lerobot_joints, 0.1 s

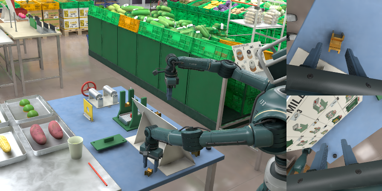R joints 104 5 -97 38 -77 97 2, 614 -90 1163, 1 1 -100, 51 -86 0, 31. L joints 80 24 -104 58 -88 69 118, 579 193 883, 0 0 -100, 99 -12 1, 52. Torso joints 480. Base. Camera 37 1411 1861, 40 -82 -40, -89 -45 3
{"right_j1.pos": 104.0, "right_j2.pos": 5.1, "right_j3.pos": -97.2, "right_j4.pos": 38.1, "right_j5.pos": -76.8, "right_j6.pos": 96.6, "right_j7.pos": 2.4, "right_grip.pos": 28, "left_j1.pos": 79.5, "left_j2.pos": 23.9, "left_j3.pos": -104.3, "left_j4.pos": 57.7, "left_j5.pos": -88.3, "left_j6.pos": 68.9, "left_j7.pos": 117.8, "left_grip.pos": 47, "t1.pos": 480.0, "forward.pos": 0.0, "left.pos": 0.0, "turn_left.pos": 0.0}

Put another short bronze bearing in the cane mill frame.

{"right_j1.pos": 104.0, "right_j2.pos": 5.1, "right_j3.pos": -97.2, "right_j4.pos": 38.2, "right_j5.pos": -76.8, "right_j6.pos": 96.6, "right_j7.pos": 2.5, "right_grip.pos": 28, "left_j1.pos": 78.9, "left_j2.pos": 23.5, "left_j3.pos": -104.4, "left_j4.pos": 56.9, "left_j5.pos": -88.4, "left_j6.pos": 68.3, "left_j7.pos": 117.4, "left_grip.pos": 47, "t1.pos": 480.0, "forward.pos": -0.2, "left.pos": -0.1, "turn_left.pos": 0.0}
